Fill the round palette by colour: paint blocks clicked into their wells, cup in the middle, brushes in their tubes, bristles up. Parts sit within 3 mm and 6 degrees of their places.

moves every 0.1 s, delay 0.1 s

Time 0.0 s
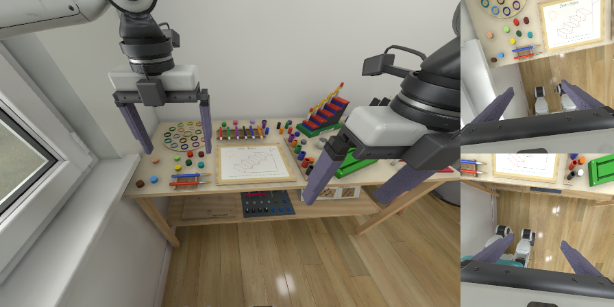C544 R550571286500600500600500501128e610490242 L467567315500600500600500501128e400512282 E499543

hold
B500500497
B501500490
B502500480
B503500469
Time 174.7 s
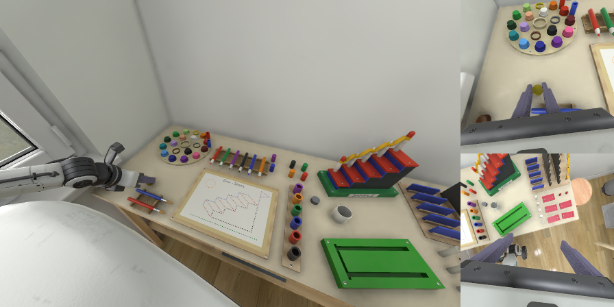C544 R620551234512599513572500431128e610516157 L414632345513583555597500477026e364541256 E529543

L504470510
L509470522
L514477535500499500500
L518486545500498500500
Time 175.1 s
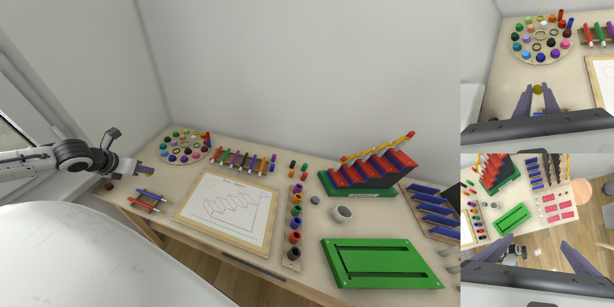C544 R620551234512598513572500431128e610516157 L416621350513583554597500477026e364539257 E529543

L519493549
L519497550500499500500
L519499550501498500500
L520499549501498500500
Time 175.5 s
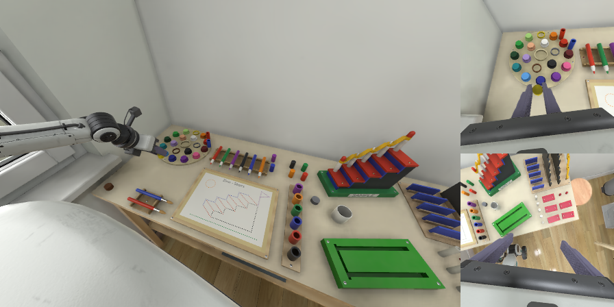C544 R620551234512598513572500431128e610516157 L424617370512583554598500479026e369542279 E529543

L519500549
L519500549501498500500
L519500549
L519499549501498501500e534503538
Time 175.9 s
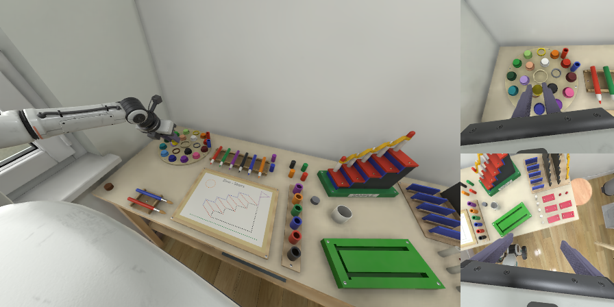C544 R620551234512598513572500431128e610516157 L433617392511583554598499482026e380545298 E529543

L518499550e537501535
L518501550501499500500e542503535
L518505549501498500500
L516509544
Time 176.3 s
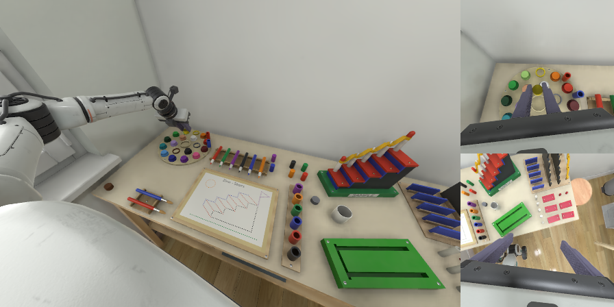C544 R620551234512598513572500431128e610515157 L442617414509584554599499484026e397546315 E529543

L512515534
L506517522
L501515510
L499509503
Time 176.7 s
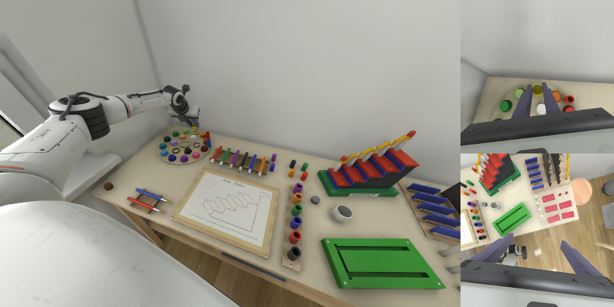C544 R620550234512598513572500431128e610515157 L448622429509583555599499485026e415551324 E529543

hold
L499501500
hold
hold
hold
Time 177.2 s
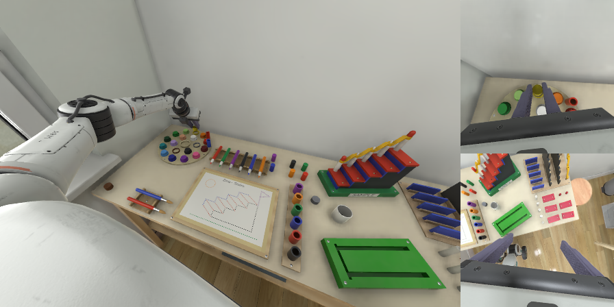C544 R620550234512599513572500431128e610515157 L448625430508583555599500485026e416552324 E529543

L499506500
L499513499
L500515499
L500515500
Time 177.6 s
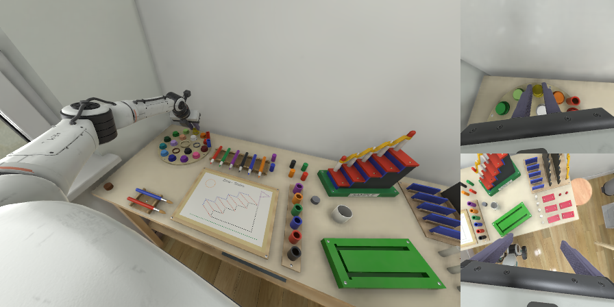C544 R620550234512599513572500431128e610515157 L448629430508583555599500485026e416554324 E529543

L500522499
L499530497
L499532496
L498530496
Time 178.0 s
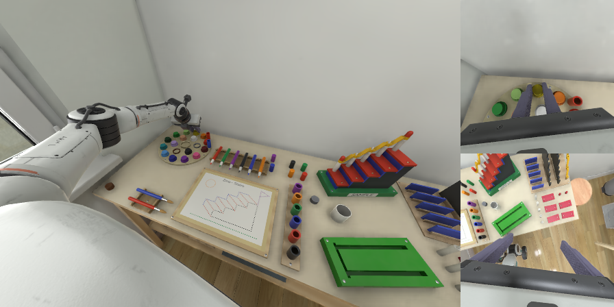C543 R620551234512598513572501431128e610516159 L448631432509580559599499486026e417557326 E529543

L498515497495500502500
L498499498e502491502
L499496498
L499495499
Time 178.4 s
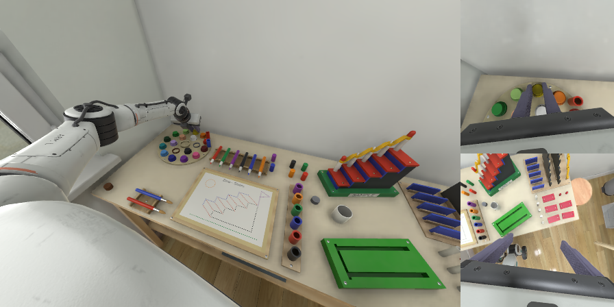C544 R620551234512599512572500431128e610516156 L448631429508582556599500486026e417555323 E529543

hold
hold
L499498499
L499500499
L499501499
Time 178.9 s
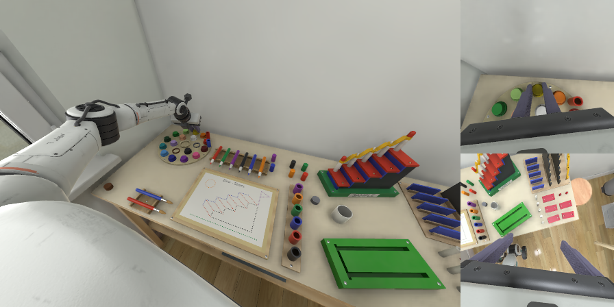C544 R620551234512599512572500431128e610515157 L448632430508583556599500486026e418555324 E529543

hold
hold
L499501499499500500511
hold
hold
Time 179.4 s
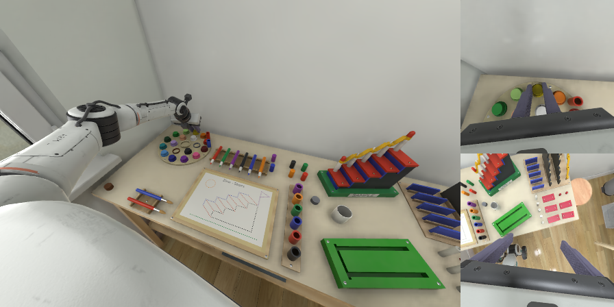C544 R620551234512599513572500431128e610516157 L448632430508583556599500486026e418555324 E529543

hold
hold
hold
L498497500
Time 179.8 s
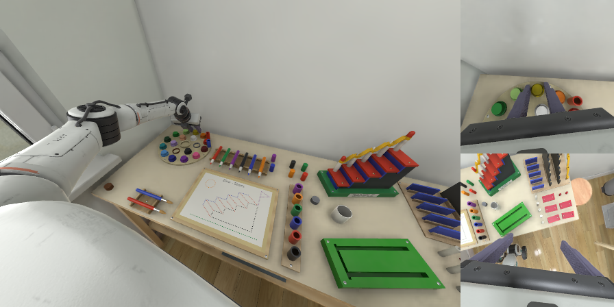C544 R620551234512599513572500431128e610516157 L448632430508583555599500486037e418555324 E529543

L499488500
L504478497
L512473490499501500500
L522475482
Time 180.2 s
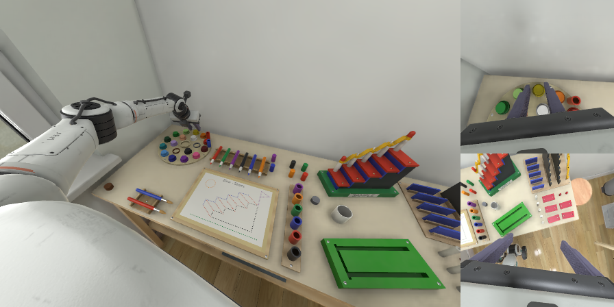C544 R620551234512599513572500431128e610516157 L448627429508583555599500486037e416553324 E529543

L532483474499502500500
L539492468498503501500
L541498466497503501500e501493501
L541500467497503500500e504494502
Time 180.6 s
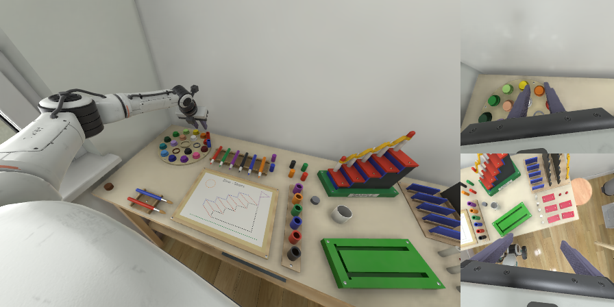C544 R620551234512599513572500431128e610516157 L461619418509584553598500483037e411548323 E529543

L541500467497503500500e507496503
L541500466497503500500e510499504
L541501466497503501500e512498504
L541501466496504501500e517498506
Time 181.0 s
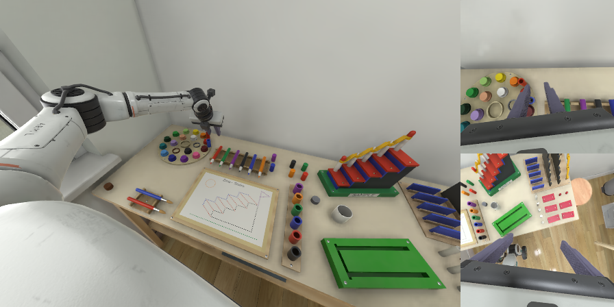C544 R620551234512599512572500431128e610515157 L479619403511586550598500479037e414546324 E529543

L541501466496504501500e519499506
L541500466496504500500e521500506
L541500467497504500500e523498506
L541501467497504501500
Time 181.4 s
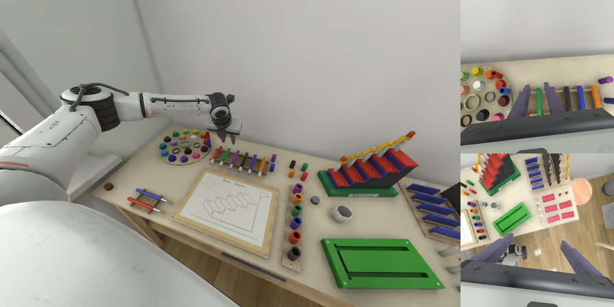C544 R620551234512599513572500431128e610516157 L497619388512589545596500473037e422546326 E529543

L541501466496504501500
L541500466496504501500
L541501466497504501500
L541500467497504501500e533497501
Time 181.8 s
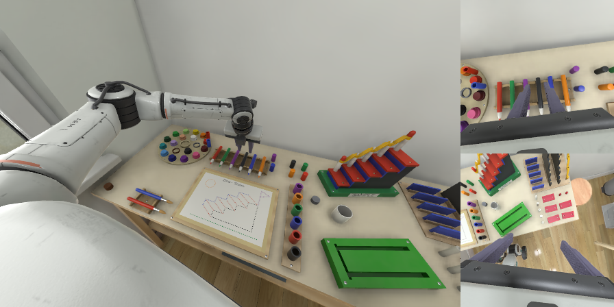C544 R620550234512599513572500431128e610515157 L516619373513591539595500467037e435545329 E529543

L540500467497504501500
L541500467497504501500
L541501466497503501500
L540500467497503501500
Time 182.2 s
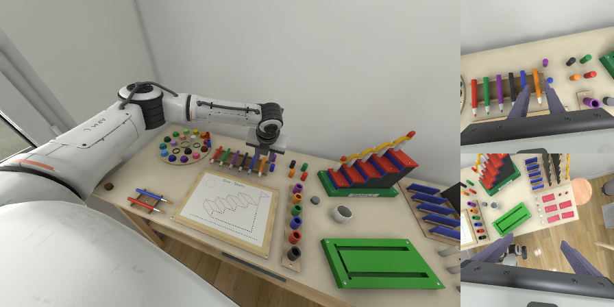C544 R620551234512599513572500431128e610515157 L534619358514593535592500462037e451546328 E529543

L540500466497504501500e537498491
L541500466498504500500
L541500467498503501500
L541500467498502501500
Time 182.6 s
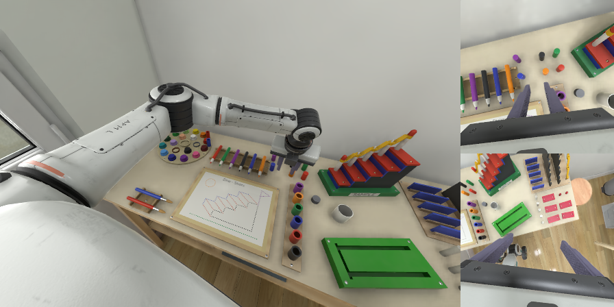C544 R620549234512599513572500431128e609514157 L552618343514594530590500457037e468545324 E529543

L540501467498502500500
L537501470498502500500e534500478
L531501474499502500500
L523502481500502500500
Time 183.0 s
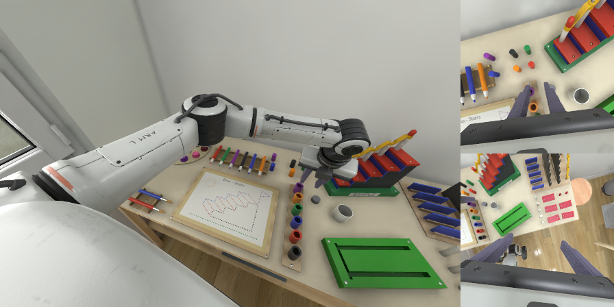C544 R620550234512599512572500431128e610515157 L570619329513596526589500454037e486547315 E529543

L513505490
L505504496
L501502499
hold
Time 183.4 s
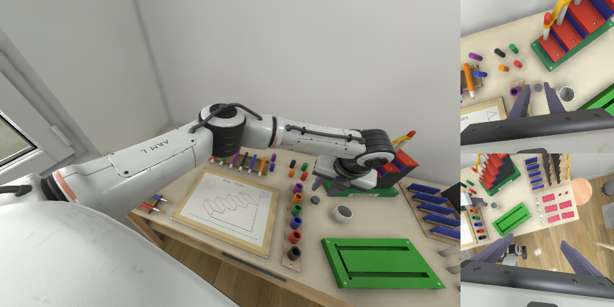C544 R620551234512599513572500431128e610515157 L576621323513596526588500453037e493548309 E529543

hold
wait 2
L500509500
L500518500
L500523500
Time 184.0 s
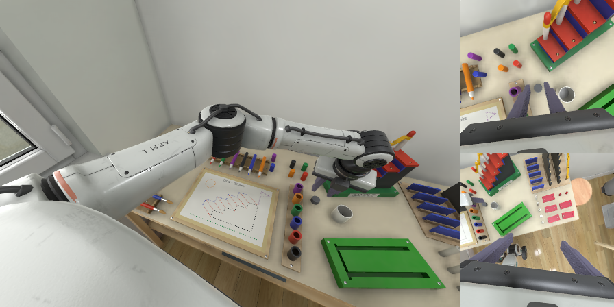C544 R620550234512598513572500431128e610515157 L576622323514596526588500453037e492549309 E529543

L500523500
L500519501
L500513501
hold
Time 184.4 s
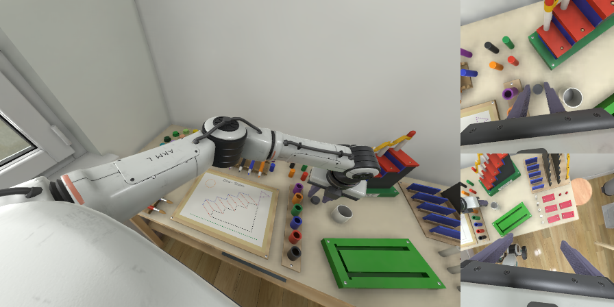C544 R620550234512598513572500431128e610515157 L576632323514596526588500453037e493554308 E529543

L500501499
hold
hold
hold
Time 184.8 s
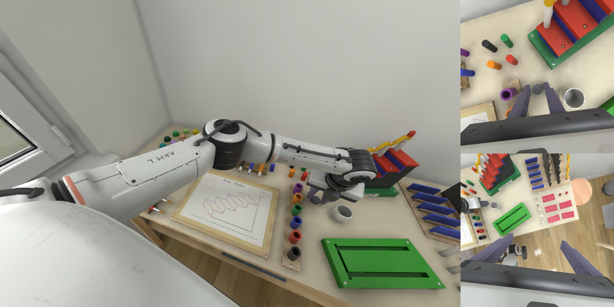C544 R620550234512599513572500431128e610515157 L576633323514596526588500453037e493555308 E529543

L500500500500500500463
hold
hold
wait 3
L500495500
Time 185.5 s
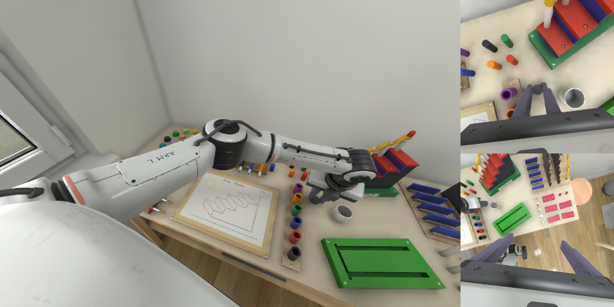C544 R620550234512599513572500431128e610515157 L576633323514596526588500453026e493555308 E529543

L500487500
L497478503e496485506
L490469507
L478469514
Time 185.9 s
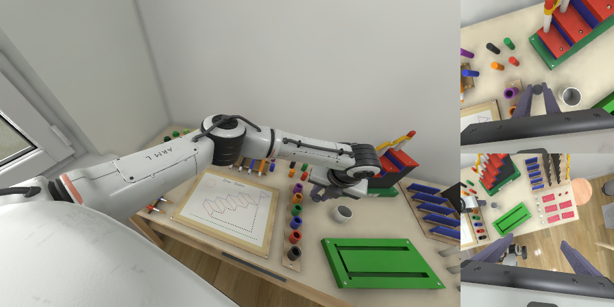C544 R620551234512599513572500431128e610515157 L576628324514595526588500453026e492552309 E529543

L465477522
L457486527
L454494529499500501500e455492524
L454499530
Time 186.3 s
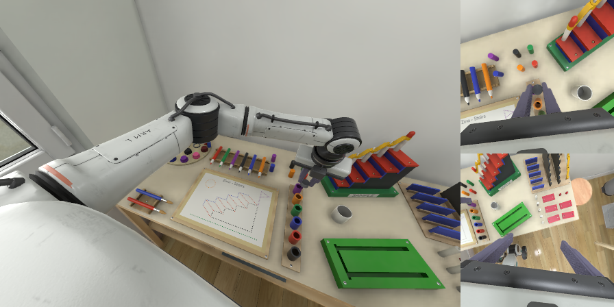C544 R620551234512599513572500431128e610516157 L562618332514595526588500453026e477547320 E529543

L454500530
L454499530
L453501530e455496509
L454501530
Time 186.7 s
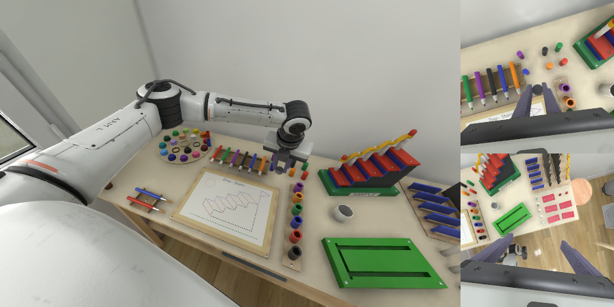C544 R620549234512598513572500431128e610514157 L541616346514596526588500453026e457544327 E529543

L454500529
L454500529
L454500530
L453500530e463498496
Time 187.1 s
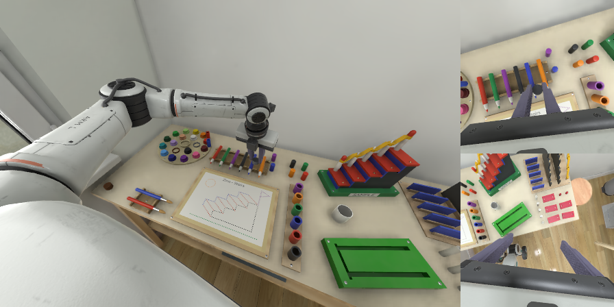C544 R620550234512599513572500431128e610515157 L521616359514596526588500453026e438544329 E529543

L453500530e464497494
L454500530e468499493
L454501529e470500492
L454500530e474499492
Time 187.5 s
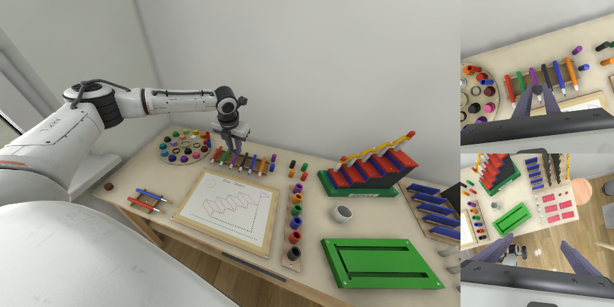C544 R620551234512598513572500431128e610516157 L500617372514596526588500452026e422545326 E529543

L454500530
L454500530
L453500530
L454501530
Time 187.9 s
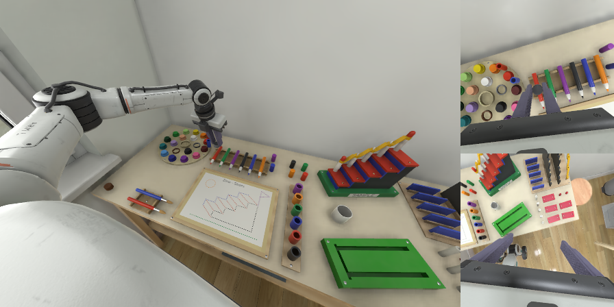C544 R620551234512598513572500431128e610516157 L479617386514596525588500453026e411545323 E529543

L454504530
L459509526
L468515520e499503500
L480517513
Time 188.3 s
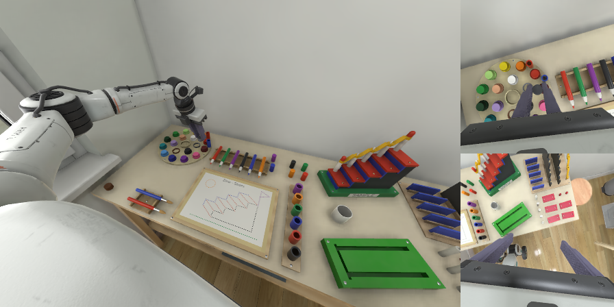C544 R620551234512598513572500431128e610515157 L459619398514596525588500453026e406547321 E529543

L492514506
L498509502
L499503501
hold
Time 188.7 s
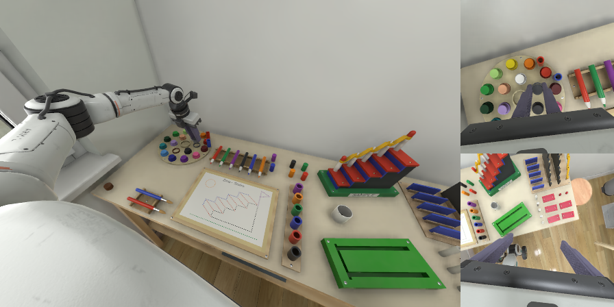C544 R620550234512599513572500431128e610515157 L454625402513596526588500453026e407548321 E529543

L500500499
hold
hold
hold
L500507500
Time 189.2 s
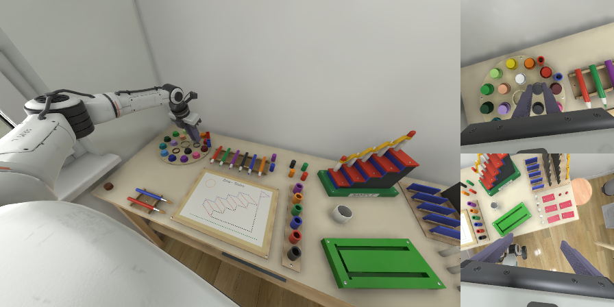C544 R620550234512599513572500431128e610515157 L454625402513596526588500453026e407548321 E529543

L500513500
L500515500
L501514500
L501520499
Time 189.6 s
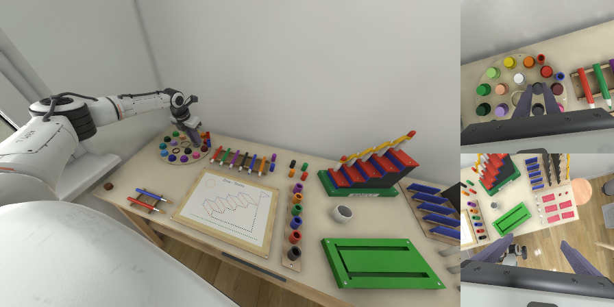C544 R620550234512599513572500431128e610515157 L453630402513596526588500453026e408550321 E529543

L500525497
L500528497
L500526497
L500512497
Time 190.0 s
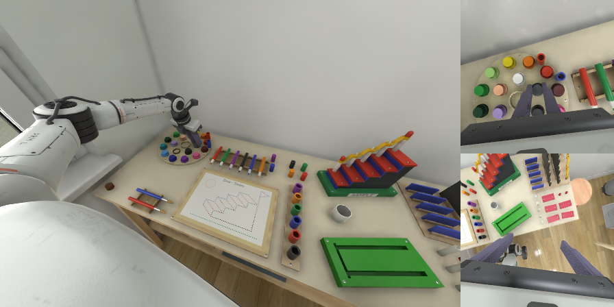C544 R620551234512598513572501431128e610516158 L454632404514595528588501453026e407552322 E529543

L500500498
L500497499
hold
hold
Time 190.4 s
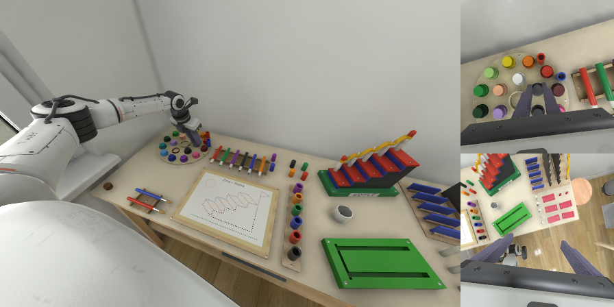C544 R620550234512599512572500431128e610515157 L454631402513596526588500453026e408551320 E529543

hold
L500499499
L500500499
L500501499
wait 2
L500501499499500500511
hold
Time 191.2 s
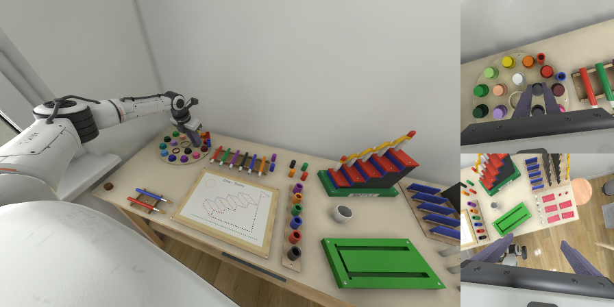C544 R620550234512599513572500431128e610515157 L454632402514596526588500453026e408551321 E529543

hold
hold
L500495500
L500487500
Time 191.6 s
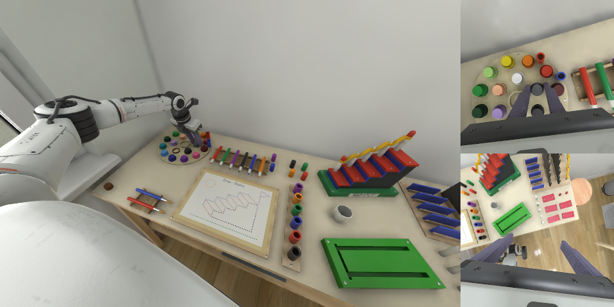C544 R620550234512599513572500431128e610515157 L454632402513596525588500453037e408551321 E529543

L495479496501497499500e488488495
L488473488501492499500
L478476480501488500500
L471485473501484500500
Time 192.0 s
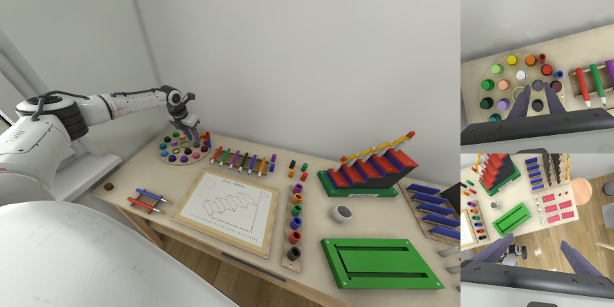C544 R620551234512599513572500431128e610516157 L451624399513595527591500458037e403548318 E529543

L468493470501482499500
L469498470501481499500
L471500472501481500500
L473500474501481500500
